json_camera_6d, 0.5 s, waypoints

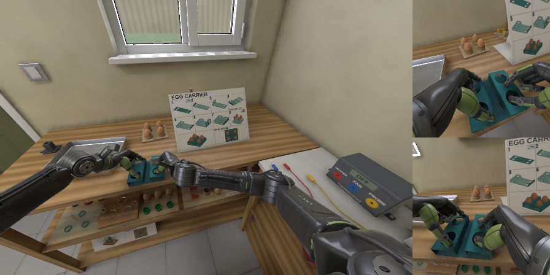R -217 128 615, -71 48 52, -2 -75 67, 10, tips 15 29 124, 15 64 125, 6 43 74, -10 41 66, -21 39 60. L -292 128 617, 50 62 61, 21 59 -78, 63, tips 16 6 124, 15 -100 126, 6 -43 74, -10 -40 66, -22 -39 60. Base. Camera 519, 0 -80 -61
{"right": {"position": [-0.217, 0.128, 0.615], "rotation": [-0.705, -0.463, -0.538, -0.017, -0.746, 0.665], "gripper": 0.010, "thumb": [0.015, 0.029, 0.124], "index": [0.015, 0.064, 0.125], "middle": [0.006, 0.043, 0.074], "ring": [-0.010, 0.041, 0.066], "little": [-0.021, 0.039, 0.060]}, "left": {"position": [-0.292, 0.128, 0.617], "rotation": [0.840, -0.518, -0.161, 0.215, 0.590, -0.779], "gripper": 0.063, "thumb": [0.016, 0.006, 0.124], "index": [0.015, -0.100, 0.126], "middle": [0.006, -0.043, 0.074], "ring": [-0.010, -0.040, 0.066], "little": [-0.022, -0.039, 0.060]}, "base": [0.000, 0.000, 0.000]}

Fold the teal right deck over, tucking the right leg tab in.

{"right": {"position": [-0.221, 0.130, 0.616], "rotation": [-0.705, -0.464, -0.537, -0.018, -0.745, 0.667], "gripper": 0.010, "thumb": [0.014, 0.029, 0.125], "index": [0.014, 0.066, 0.125], "middle": [0.006, 0.043, 0.075], "ring": [-0.010, 0.041, 0.067], "little": [-0.021, 0.039, 0.060]}, "left": {"position": [-0.292, 0.140, 0.623], "rotation": [0.846, -0.508, -0.159, 0.210, 0.593, -0.777], "gripper": 0.048, "thumb": [0.004, -0.001, 0.124], "index": [0.015, -0.097, 0.126], "middle": [0.006, -0.043, 0.073], "ring": [-0.010, -0.040, 0.066], "little": [-0.021, -0.039, 0.060]}, "base": [0.000, 0.000, 0.000]}
